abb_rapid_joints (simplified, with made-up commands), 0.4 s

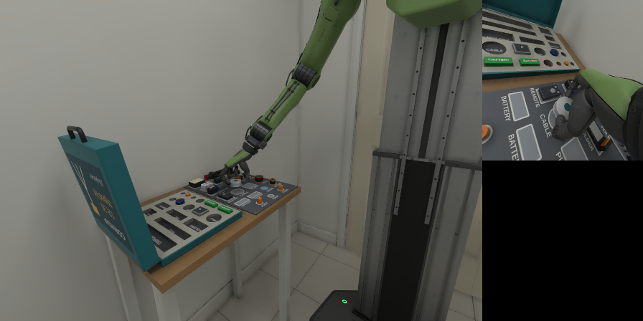R joints -30 39 77 -21 69, 258 -492 841, 5 4 -100, 76 -64 1, 24, tips 16 20 106, 17 73 107, 7 45 63, -10 43 56. Torso joints 931. Base. Camera 746 127 1159, -62 -74 -27, -75 65 -6
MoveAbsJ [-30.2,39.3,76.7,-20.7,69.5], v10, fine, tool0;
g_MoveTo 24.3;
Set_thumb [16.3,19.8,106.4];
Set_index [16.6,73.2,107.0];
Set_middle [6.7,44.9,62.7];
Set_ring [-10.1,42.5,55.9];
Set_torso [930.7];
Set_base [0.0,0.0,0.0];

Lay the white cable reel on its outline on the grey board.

MoveAbsJ [-25.9,35.8,67.5,-15.8,66.2], v100, fine, tool0;
g_MoveTo 9.4;
Set_thumb [17.3,29.2,104.2];
Set_index [17.5,64.4,104.0];
Set_middle [6.7,44.9,62.6];
Set_ring [-10.1,42.6,55.8];
